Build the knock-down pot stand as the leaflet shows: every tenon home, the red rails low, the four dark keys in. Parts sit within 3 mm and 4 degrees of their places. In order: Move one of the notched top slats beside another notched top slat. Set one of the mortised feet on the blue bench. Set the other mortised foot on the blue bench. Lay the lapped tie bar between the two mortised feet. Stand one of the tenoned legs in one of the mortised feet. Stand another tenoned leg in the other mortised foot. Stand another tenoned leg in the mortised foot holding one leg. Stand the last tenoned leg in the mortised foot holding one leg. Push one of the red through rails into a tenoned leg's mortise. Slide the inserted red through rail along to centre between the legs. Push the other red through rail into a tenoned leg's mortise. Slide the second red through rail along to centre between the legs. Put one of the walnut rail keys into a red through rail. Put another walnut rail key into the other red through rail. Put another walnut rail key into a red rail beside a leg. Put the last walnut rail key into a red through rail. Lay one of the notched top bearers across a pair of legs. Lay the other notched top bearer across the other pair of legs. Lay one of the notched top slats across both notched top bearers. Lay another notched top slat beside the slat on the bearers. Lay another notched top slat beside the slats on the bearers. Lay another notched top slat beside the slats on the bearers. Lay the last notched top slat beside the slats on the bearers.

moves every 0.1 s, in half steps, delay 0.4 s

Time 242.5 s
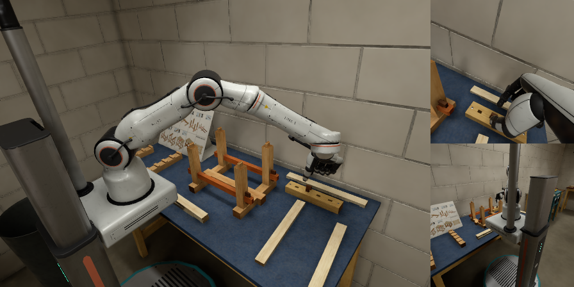C528 R588665472479596518568501574007t530542677i530590678m508550603r487547596l472547588e491553434

hold
hold
hold
R496516501
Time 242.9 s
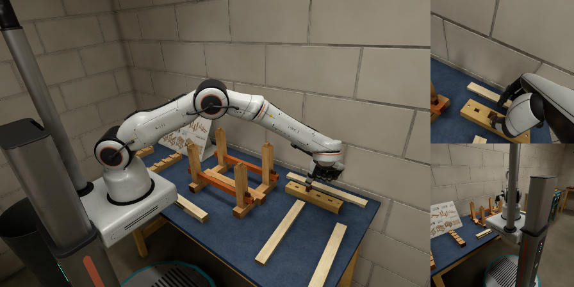C528 R590674473480596517568501573007t530542677i530590678m508550603r487547596l472547588e495560435

R497534503501500498500
R497536503
R498524500
R498510499
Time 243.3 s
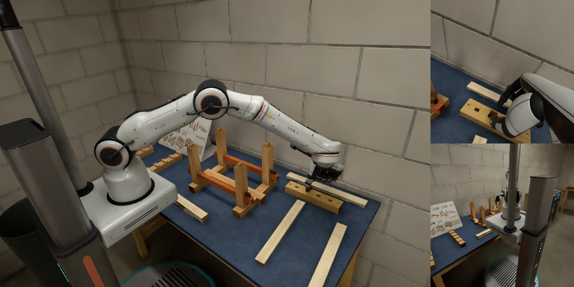C528 R590675473481597518568500573007t530542677i530590678m508550603r487547596l472547588e495560435

hold
hold
R498498500
Rt500510500i500493500
